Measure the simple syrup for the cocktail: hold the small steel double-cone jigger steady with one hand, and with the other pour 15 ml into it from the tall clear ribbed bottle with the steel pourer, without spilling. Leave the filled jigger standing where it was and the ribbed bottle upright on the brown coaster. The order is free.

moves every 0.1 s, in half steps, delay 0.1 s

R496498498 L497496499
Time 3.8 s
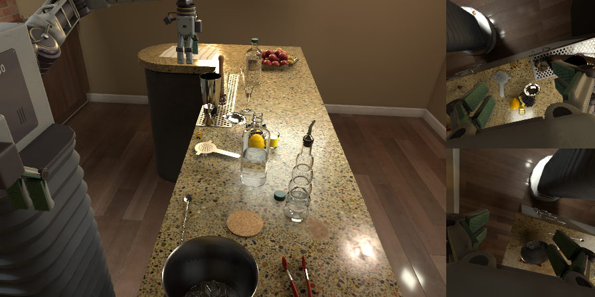C532 R444572315500600500508500600112e363534257 L473586542501600500508500600112e373541554

R501500502504504500500 L499500498501504497500
R510506505509508499500 L501504497500510493494
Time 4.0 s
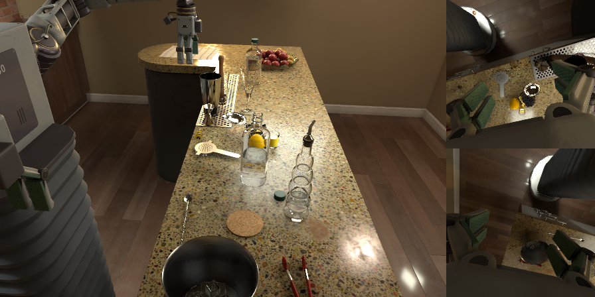C532 R444572315500600500509500600112e363534257 L473586542501600500508500600112e373541554

R522512512518516498500 L507510496501520487500
R533516522528526496500 L513520494504532481492
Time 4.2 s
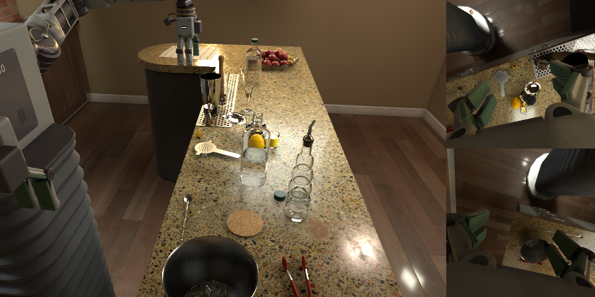C532 R445572315500600503511497599112e364534257 L473586542503600500511500599107e372540554

R539520532537532498500 L518528491507540474500
R541520538542532499500 L520532490510544472491
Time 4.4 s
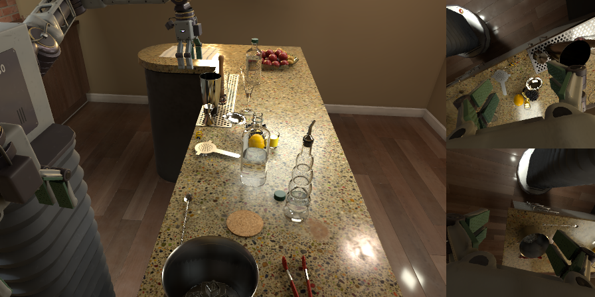C532 R450575319502599515523484596112e365536256 L475590541512599501526496597099e369539554

R540516541547530498500 L521536491518546472500
R540514543548530497500 L523542492523544473489
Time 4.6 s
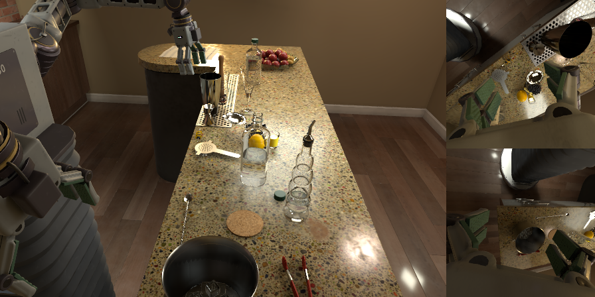C532 R453577322504596526531474591112e366540255 L477592540520598502537491593092e366538553

R540512543549530499500 L527548490526542474500
R538512544549530499500 L531554489530540476486
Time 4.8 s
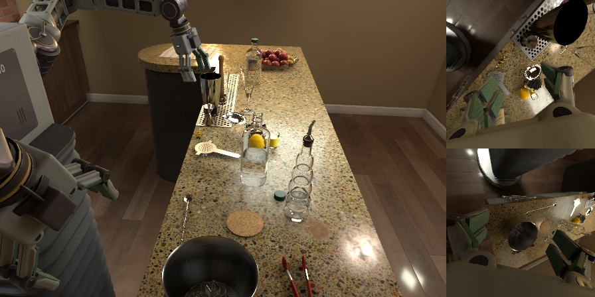C532 R459579327510588546543455578112e367547254 L481598540532595507553476582081e363537552

R539510546549528499500 L537562488535540480500
R539508549549528499500 L544566483539538482485
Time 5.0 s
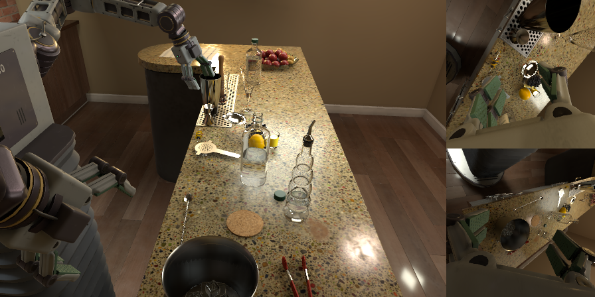C532 R462580331514582556549445568112e368557252 L484603539539591511560466573073e363537552

R538508547549528499500 L544568483541534486500
R536508548549526499500 L544568483543532489500
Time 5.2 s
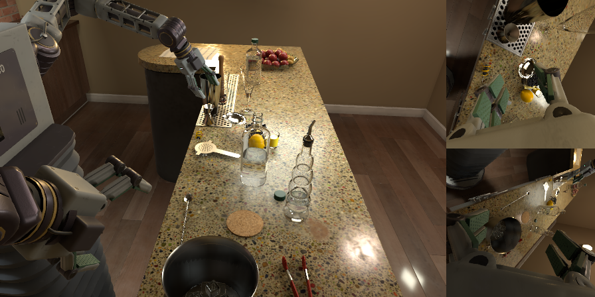C532 R468582337522567571556432547112e369568253 L490612537548586519567450554058e366538553

R536504548549526499500 L535564487545530492490
R538504552549528499500 L523560492547528496500
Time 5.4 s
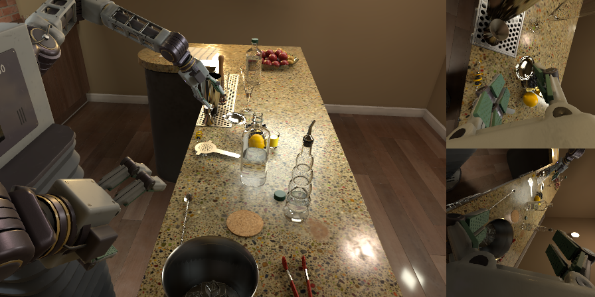C532 R471583341527557577559427534112e369580254 L494618536552582524570443542058e372542554

R538504552549526499500e498570523 L508552497548526497500
R540502550549526499500 L491542501549526499500
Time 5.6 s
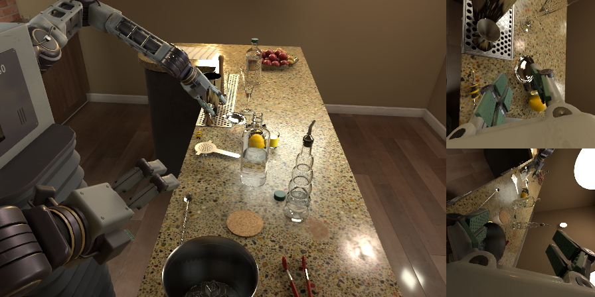C532 R476584346535543583562423514112e369588257 L497625535556576532573436524048e377546555

R543502551550526501500 L476534506552524502500
R545500554552526502500 L466526510552520507500
